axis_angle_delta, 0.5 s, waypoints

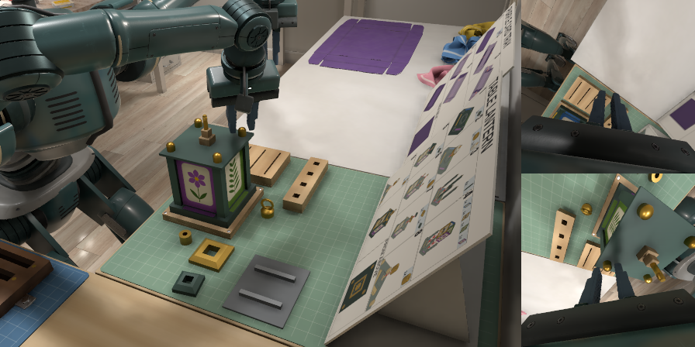R 425 48 171, -21 25 -94, -77 -63 0, 23. L 381 282 202, 0 0 -100, 91 42 0, 11. Base. Camera 761 -589 563, -35 74 -57, 91 41 -3

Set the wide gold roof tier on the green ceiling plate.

right position: 0.3 -3.4 6.4; rotation: -0.19 -0.26 0.95 26.3; gripper: 6.4
left position: -0.1 0.0 0.0
